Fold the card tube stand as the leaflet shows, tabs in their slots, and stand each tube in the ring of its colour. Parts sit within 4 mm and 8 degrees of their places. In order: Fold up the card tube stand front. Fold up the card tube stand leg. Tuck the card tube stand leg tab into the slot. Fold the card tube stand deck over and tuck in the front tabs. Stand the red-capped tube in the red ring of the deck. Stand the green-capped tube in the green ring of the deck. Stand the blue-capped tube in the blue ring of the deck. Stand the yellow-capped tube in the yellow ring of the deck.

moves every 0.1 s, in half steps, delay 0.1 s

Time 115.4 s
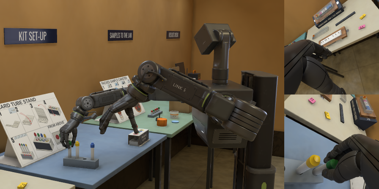C509 R422629669500600500432500427009t512526605i521548606m505549606r491534556l482533550e501575723 L485576539502600500600498495081t512510603i518411604m503410605r490410602l476412586e571558505

Rt501508498i499495499m500498499r500500499
Rt501515496i498493498m500498498r500500497l501500498
Rm500497498
Ri498492497m500495497l501500498
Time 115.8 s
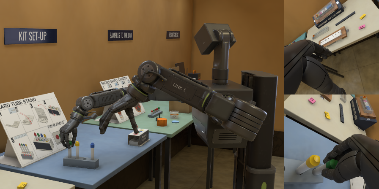C509 R422629669500600500432500427007t512527605i520547606m505548605r491534554l482533549e501575723 L485576539502600500600498495081t512510603i518411604m503410605r490410602l476412586e571558505

Rr500500498l501500498
Rr500500498
Rr500500498l500500498
hold
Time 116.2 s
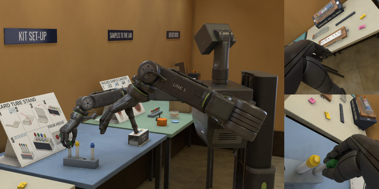C509 R422629669500600500432500427007t512527605i520547606m505548605r492533551l482533546e501575723 L485576539502600500600498495081t512510603i518411604m503410605r490410602l476412586e571558505

Rm500496498r500500498l500500498
hold
R502496501r500501498l500501498
R502482501
R502466501
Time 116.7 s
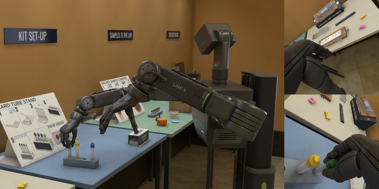C509 R422628669500600500432500427007t512528605i520547606m506548605r492534549l482534544e501575723 L485576539502600500600498495081t512510603i518411604m503410605r490410602l476412586e571558505

R504444502
R504426502502500501500r500501499l500501499
R504404502e500454500
R507388504e500446500
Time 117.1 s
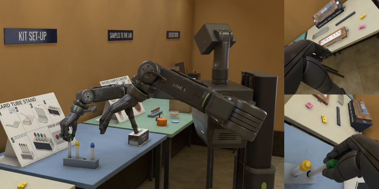C509 R422617670500600500432500427007t512528605i520547606m506548605r492535548l482535543e502570724 L485576539502600500600498495081t512510603i518411604m503410605r490410602l476412586e571558505

R520386522500504500500
R539396545500508500500r500501499
R561424572500518500500
R575452592500526500500t502515495m499494497
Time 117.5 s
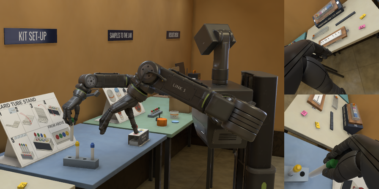C509 R427600675499600500429500430007t512528605i520547606m506548605r492536547l482535543e507562731 L485576539502600500600498495081t512510603i518411604m503410605r490410602l476412586e571558505

R583476603498532499500t502516495i498491497
R587490607498532499500t502517494m499493497
R589498608499530497500i498490496m500493497
R589502608501530498500
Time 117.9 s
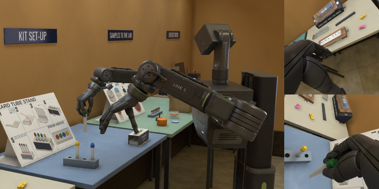C509 R441597693499600500417499444006t512528604i521547606m505548605r492536547l482535543e522562747 L485576539502600500600498495081t512510603i518411604m503410605r490410602l476412586e571558506

R589502608501530498500
R589502608501530498500
R589500608501530498500
R587500607501530498500
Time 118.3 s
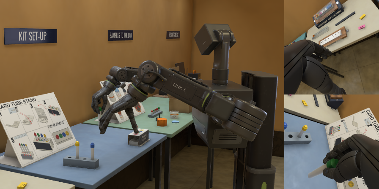C509 R455597711499600500409499459006t511528604i521546606m505548605r492536547l482535543e540566757 L485576539502600500600498495081t512510603i518411604m503410605r490410602l476412586e571558505

R588500606501530498500
R588500606501528498500
R589500608500530500500t504516495
R589500608500530500500e608534507
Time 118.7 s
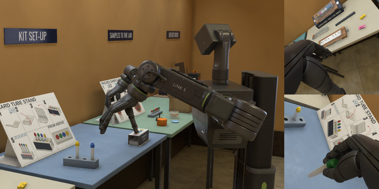C509 R469597728499600500403499475006t511528604i521546606m505548605r492536547l482535543e560570762 L485576539502600500600498495081t512510603i518411604m503410605r490410602l476412586e571558506

R589500608501530498500e604536502
R588502606499530497500e600532496
R588502606499530497500e599514491
R586506605501530498500e599494486
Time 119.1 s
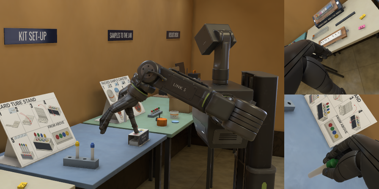C509 R484597746500600500400500492006t512528605i521546606m505548605r492536547l482535543e577575762 L485576539502600500600498495081t512510603i518411604m503410605r490410602l476412586e571558506

R578516594500528500500e597482482
R566532580502526501500
R546554553501520503500
R526570531501514503500
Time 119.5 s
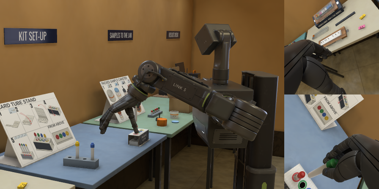C509 R495602760499600500400499507006t512528605i521546606m505548605r492536547l482535543e592574759 L485576539502600500600498495081t512510603i518411604m503410605r490410602l476412586e571558506

R512570511500508504500
R505560503
R503538499499502502500
R503518499500502500500
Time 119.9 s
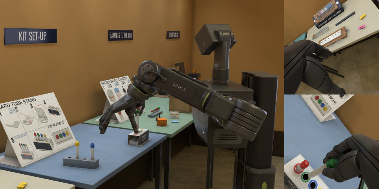C509 R496613762497600500401497511006t512528605i521546606m505548605r492536547l482535543e595574758 L485576539502600500600498495081t512510603i518411604m503410605r490410602l476412586e571558506

hold
hold
hold
R503504499497500501500
R503508499496500500500
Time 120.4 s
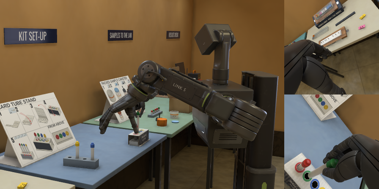C509 R496613762497600499401497511006t512528605i521546606m505548605r492536547l482535543e595574758 L485576539502600500600498495081t512510603i518411604m503410605r490410602l476412586e571558506

hold
R503504499497500501500
R503504499
R503508499
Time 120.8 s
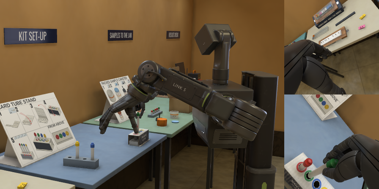C509 R497615762497600497401498512006t512528605i521546606m505548605r492536547l482535543e596574758 L485576539502600500600498495081t512510603i518411604m503410605r490410602l476412586e571558506

R503512499
R502512501t504516494
R502508501
hold
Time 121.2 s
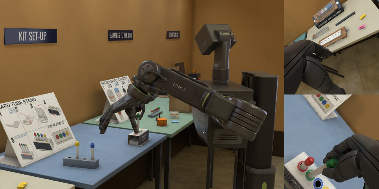C509 R497617762497600497401497512006t512528605i521546606m505548605r492536547l482535543e596574758 L485576539502600500600498495081t512510603i518411604m503410605r490410602l476412586e571558506

R501500498
hold
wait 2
R503510499e498510499
R503522499
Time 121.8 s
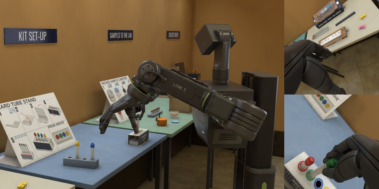C509 R497617761497600497401497512006t513529604i521546606m505548605r492536547l482535543e596574758 L485576539502600500600498495081t512510603i518411604m503410605r490410602l476412586e571558506

R503532499
R503536499
R503534499
R503532499
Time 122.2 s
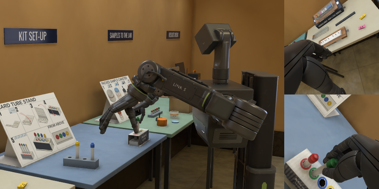C509 R497623761497600497401498512006t513529604i521546606m505548605r492536547l482535543e596575758 L485576539502600500600498495081t512510603i518411604m503410605r490410602l476412586e571557506

R503530499502500501500
R504530497
R504524497
R504520497502500501500
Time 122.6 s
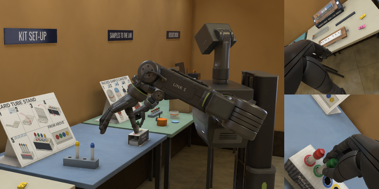C509 R497628761497600498401497512006t513529604i521546606m505548605r492536547l482535543e595575758 L485576539502600500600498495081t512510603i518411604m503410605r490410602l476412586e571557506

hold
hold
hold
hold
hold
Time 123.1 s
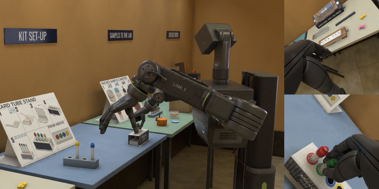C509 R497630761497600499401497512006t513529604i521546606m505548605r492536547l482535543e595575758 L485576539502600500600498495081t512510603i518411604m503410605r490410602l476412586e571557506

hold
Rt503514496i497491497
Rt501506499i499496499m500497499
Rt500499500i500500499m500501500
Ri500501500
Rt500499500i500502500m500502500
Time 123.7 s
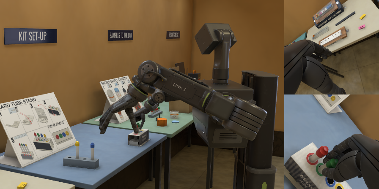C509 R497630761497600499401497512009t512527605i521548606m505549606r492536547l482535543e595575758 L485576539502600500600498495081t512510603i518411604m503410605r490410602l476412586e571557506

Rt500498500i500502500m500502500
Rt500496500i500504500m500504500
Rt500491499i499512499m500509499r500500503l500499503
Rt500491500i499512500m500510500r500499503
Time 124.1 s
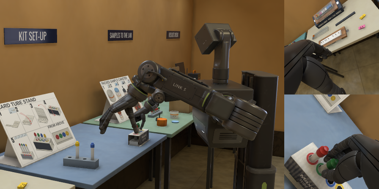C509 R497630761497600499401497512019t512522605i521553606m505554605r492536548l482535543e595575758 L485576539502600500600498495081t512510603i518411604m503410605r490410602l476412586e571557506

Rt500495500i499509499r500498506l501498505
Rr500499503l500500503
Ri500501500r500500503l500500502
Rr500500502l500500501
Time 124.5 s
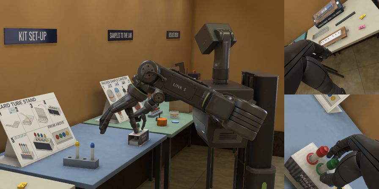C509 R497630761497600499401497512032t512517605i520562605m505561605r492534553l482534548e595575758 L485576539502600500600498495081t512510603i518411604m503410605r490410602l476412586e571557506

R502488501r500499502l500500501
R502472501r500500502l500500501
R503448499r500500501l501499502e508500498
R501428498e505502498
R489426474500492500500
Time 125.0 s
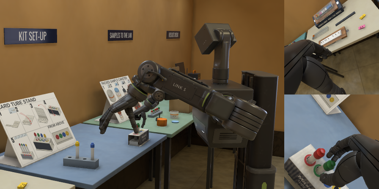C509 R497625761497600499401497512032t512517605i520562606m505561605r492534555l482533550e596575757 L485576539502600500600498495081t512510603i518411604m503410605r490410602l476412586e571558506

R474438444500484500500
R456460410501474498500
R446480390501468498500
R443492379501464498500
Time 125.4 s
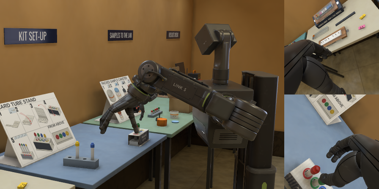C509 R492615752497600499400497502032t512517605i520562606m505562605r492534555l482532550e589574760 L485576539501600500600499495081t512510603i518411604m503410605r490410602l476412586e571558506

R442498377500462500500
R442496377500462500500
R442496377500462500500
R442496377500464500500
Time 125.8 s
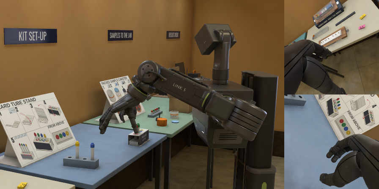C509 R482614731498600499402498480032t512517605i520562606m505562605r492534555l482532550e573572763 L485576539502600500600498495081t512510603i518411604m503410605r490410602l476412586e571558506

R442498377500464500500
R442498377500464500500
R442498377500464500500
R442496377500464500500
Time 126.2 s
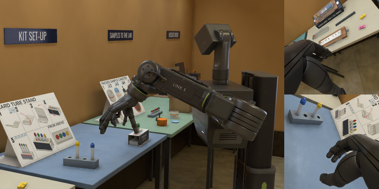C509 R472614710499600499408499460032t512517605i520562606m505562605r492534555l482532550e553570761 L485576539502600500600498495081t512510603i518411604m503410605r490410602l476412586e571558506

R441496379500464500500e375488461 Le500500500
R441496379500462500500e375484449
R441496379500462500500
R447500386500468500500
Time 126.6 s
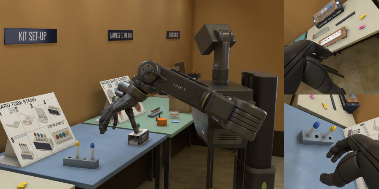C509 R462614690500600500419500441032t512517605i520562606m505562605r492534555l482532550e532568754 L485576539501600500600498495081t512510603i518411604m503410605r490410602l476412586e571558506

R451506398500474500500
R457512408499480502500
R461514417499486502500
R468516430499490502500
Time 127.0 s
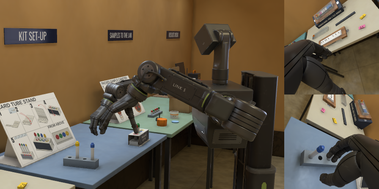C509 R453615672501600500429501430032t512517605i520562606m505562605r492534555l482532550e518568743 L485576539502600500600498495081t512510603i518411604m503410605r490410602l476412586e571558506

R474514444499494502500
R482510463499496502500
hold
hold
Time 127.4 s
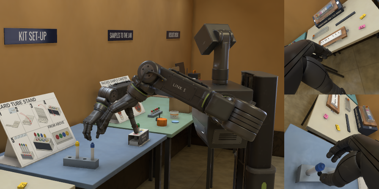C509 R449617663501600500432500427032t512517605i520562606m505562605r492534555l482532550e512569738 L485576539502600500600498495081t512510603i518411604m503410605r490410602l476412586e571558505

hold
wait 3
R503500504
hold
hold
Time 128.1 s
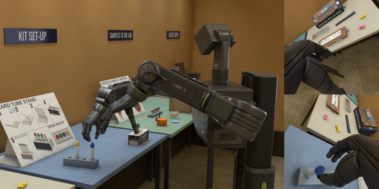C509 R448618663500600500432500427032t512517605i520562606m505562605r492534555l482532550e512569738 L485576539502600500600498495081t512510603i518411604m503410605r490410602l476412586e571558505

hold
R502510501
R500524500502500501500
R500540500e494508494
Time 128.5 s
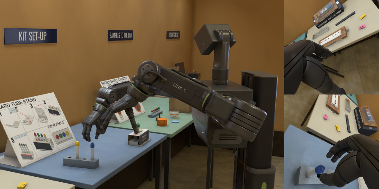C509 R449618663500600500432500427032t512517605i520562606m505562605r492534555l482532550e512570738 L485576539502600500600498495081t512510603i518411604m503410605r490410602l476412586e571558505

R502548501
R502548501
R502542501
R502526501
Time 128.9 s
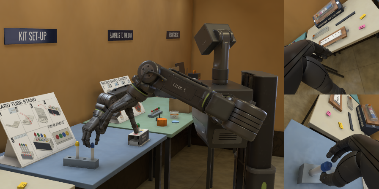C509 R448626663500600500432500427032t512517605i520562606m505562605r492534555l482532550e511572737 L485576539502600500600498495081t512510603i518411604m503410605r490410602l476412586e571558505

R502512501
hold
Rt501503500i500496500m500497500
Rt501506500i500494500m500495500
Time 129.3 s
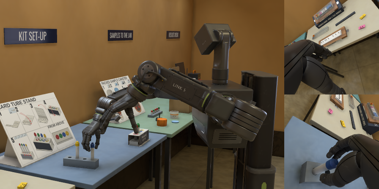C509 R448629663500600500432500427032t512517605i520562606m505561605r492534555l482532550e511573737 L485576539502600500600498495081t512510603i518411604m503410605r490410602l476412586e571558505

Ri500494500m500495500
Rt500505500i500494500m500495500
Rt500504500i500494500m500495500
Rt500504500i500494500m500495500
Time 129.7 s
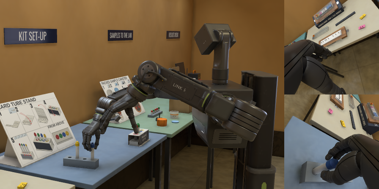C509 R448629663500600500432500427018t513524605i520554606m505555605r492534555l482532550e511573737 L485576539502600500600498495081t512510603i518411604m503410605r490410602l476412586e571558506

Rt500505500i500493500m500494500
Rt500505500i500493500m500494500
Rt499500500i499498500m500494500
Ri499499499m500494500
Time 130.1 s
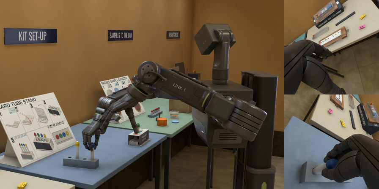C509 R448629663500600500432500427009t513527605i521548607m505548606r492534555l482532550e511573737 L485576539502600500600498495081t512510603i518411604m503410605r490410602l476412586e571558505

Rt501508498i499494498m500498499l500500499
Rt502515496i499492498m500498498r500500498l500500498
Rt502516495m500497497
Rt501514496i498492497m499495497r500500497l501500498
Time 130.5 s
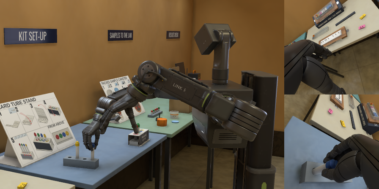C509 R448629663500600500432500427007t513528605i521547606m506547606r492534554l482533549e511573737 L485576539502600500600498495081t512510603i518411604m503410605r490410602l476412586e571558505

Rl501500498
Rr500500498
Rr500500498l500500498
hold
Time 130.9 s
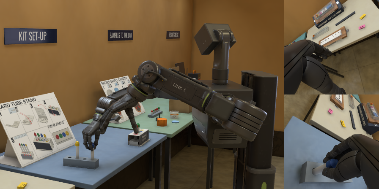C509 R448629663500600500432500427006t512528605i521547606m505547605r492534551l483533546e511573737 L485576539502600500600498495081t512510603i518411604m503410605r490410602l476412586e571558505

Rr500500498l500500498
R503490499
R504476500t503513496r499500498l500501498
R504454500
R504436502
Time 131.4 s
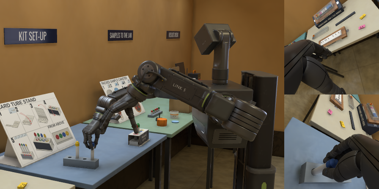C509 R449626663500600500432500427006t512528605i521547606m505547605r492534548l482533544e511572737 L485576539502600500600498495081t512510603i518411604m503410605r490410602l476412586e571558505

R502416501497498501500i498491497r500501499l500501499
R502396501
R508386514500500500500e510458508
R519388536500504500500e528456524
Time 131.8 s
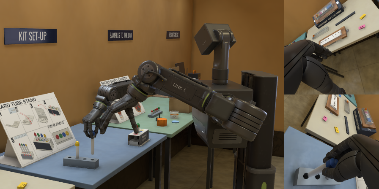C509 R449610663500600499432499426006t513528605i522547606m505547605r492534548l482534543e512567738 L485576539502600500600498495081t512510603i518411604m503410605r490410602l476412586e571558505

R534408567500514500500
R546438594500524500500t502515495i496490496r500501499l500501500
R554466612500530500500t502517494i496489496m500495497
R559486621500532500500
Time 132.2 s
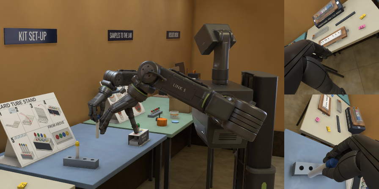C509 R455598676499600500425499434006t512528605i521547606m505547605r492535547l482535543e523563747 L485576539502600500600498495081t512510603i518411604m503410605r490410602l476412586e571558506

R560496622501530498500r500501500
R562498623501530498500
R562500623501530498500
R561500625501530498500
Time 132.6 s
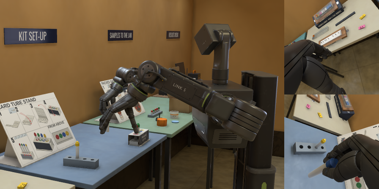C509 R465597697499600500414499448006t512529605i521548606m505547605r492536547l482535543e541566758 L485576539502600500600498495081t512510603i518411604m503410605r490410602l476412586e571558506

R561502625501530498500
R561500625501530498500
R561502625501530498500
R562500623500530500500e604530510 Le498502499
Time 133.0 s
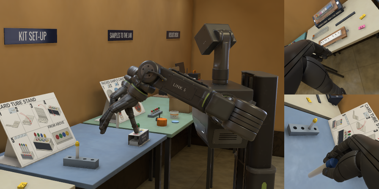C509 R475597717499600499407499464006t512529605i521548606m505547605r492536547l482535543e560570762 L485576539502600500600498495081t512510603i518411604m503410605r490410602l476412586e571558506

R562500623500530500500
R560500622500530500500
R559502624501530498500
R559500624501530498500
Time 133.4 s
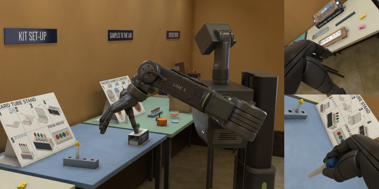C509 R485597738499600499402499480006t512529605i521548606m505547605r492536547l482535543e577575762 L485576539502600500600498495081t512510603i518411604m503410605r490410602l476412586e571558505

R562502623501530498500e576496487
R562500623503532499500e572484485
R558510614503530499500
R551522599502528501500
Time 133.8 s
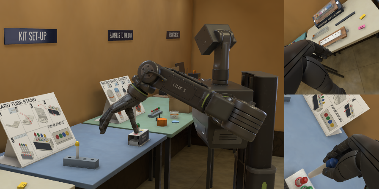C509 R495598759500600499400500498006t512529605i521548606m505547605r492536547l482535543e589574760 L485576539502600500600498495081t512510603i518411604m503410605r490410602l476412586e570558506

R537544573501522503500
R523566545501516503500
R513574521501512503500
R508568507501508503500i497487495m500495498
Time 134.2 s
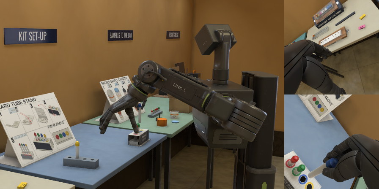C509 R499607769498600499400498509006t512529605i521548606m505547605r492536547l482535543e596575757 L485576539502600500600498495081t512510603i518411604m503410605r490410602l476412586e570558506

R504546502
R503524499499502502500
hold
hold
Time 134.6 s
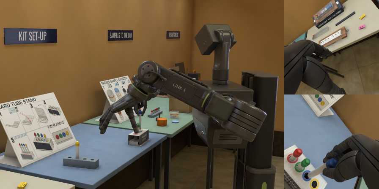C509 R499613769497600499401497511006t512529605i521547606m505547605r492536547l482535543e597575757 L485576539502600500600498495081t512510603i518411604m503410605r490410602l476412586e570558506

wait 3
R501498498
hold
hold
R501504498499500502500t504517494m500495498e498512499
R501510498497500501500e498512499
Re503508499
